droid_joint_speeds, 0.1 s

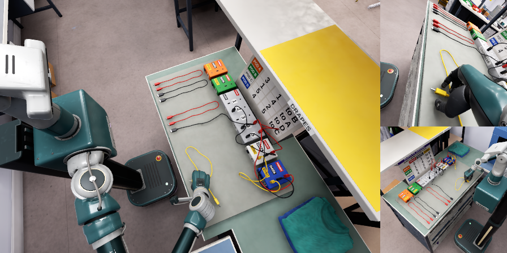R joints 62 87 -95 121 106 -36 -48, 338 -231 846, -9 5 -99, 41 91 1, 16, tips 15 25 123, 15 70 124, 7 43 73, -10 40 65, -21 39 59. Torso joints 704. Base. Camera 330 -315 1723, 9 37 -92, 93 -36 -5

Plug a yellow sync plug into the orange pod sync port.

[0.00, -0.01, 0.00, 0.00, -0.01, 0.00, 0.01, 1.00, 0.010, 0.060, -0.019, 0.011, -0.063, -0.020, 0.000, 0.000, -0.026, 0.000, -0.002, -0.030, 0.000, -0.001, -0.030, 0.000, 0.000, 0.000, 0.00]
